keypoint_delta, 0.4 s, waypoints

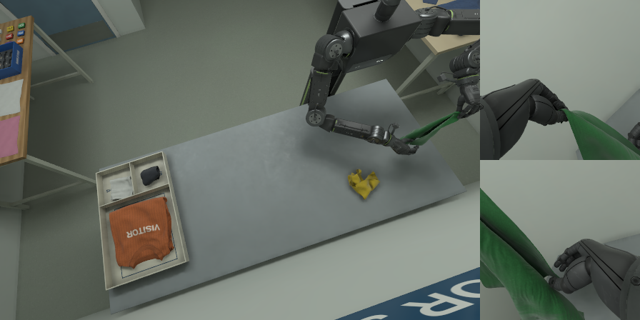R 785 1021 445, 92 28 29, 30 0 -95, 20, tips 13 23 104, 17 55 105, 4 55 105, -10 57 102, -23 58 92. L 827 805 468, 6 87 -49, -11 50 86, 0, tips 12 -32 106, 17 -42 105, 4 -40 106, -11 -38 102, -23 -40 92. Base. Camera 1187, -6 93 35, 100 7 0

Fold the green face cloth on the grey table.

R500500500505500484495500516t500508500i500491500m500491500r500489500l500490500 L500500500t503479492i499512495m500506497r500500500l500500500 B500500500
